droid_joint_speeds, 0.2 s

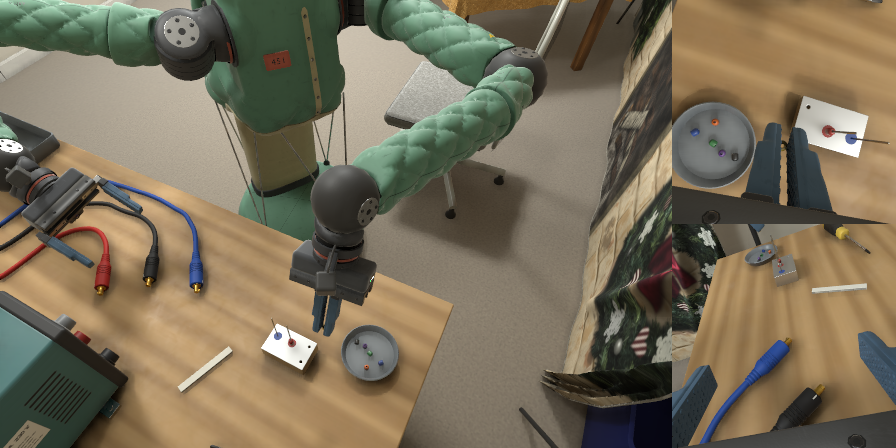R joints 55 118 -60 132 -28 22 -53, 533 -514 130, 73 54 -42, 57 -82 -8, 110. L joints 94 8 -81 81 -99 75 24, 848 -264 106, 29 -35 -89, -78 -63 0, 7. Torso joints 444. Camera 1109 -354 704, -56 26 -79, 46 89 -4

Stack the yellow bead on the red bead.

[0.00, 0.00, 0.00, 0.00, 0.00, 0.00, 0.00, 0.00, 0.11, -0.21, -0.02, -0.04, -0.06, 0.10, 0.41, 0.96, 0.000]
